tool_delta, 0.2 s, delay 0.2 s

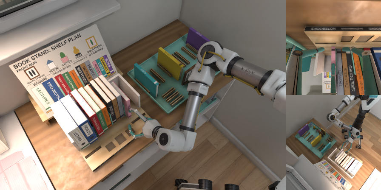R -42 935 437, -50 62 60, -86 -39 -32, 72, tips 0 -43 199, 36 21 200, -37 21 199. Base. Camera 1007, 0 85 52, 100 0 0

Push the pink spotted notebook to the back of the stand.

R492504512500500500503t500500500i501500500m497503501 B500500500
